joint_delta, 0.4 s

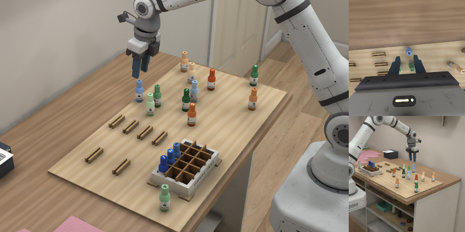R joints -3 34 84 0 53 0, 691 29 125, 15 1 -99, 4 -100 0, 36. Torso joints 405. Camera -103 1093 894, 43 -69 -58, -84 -55 3

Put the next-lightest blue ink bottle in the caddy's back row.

R505519498499480496500
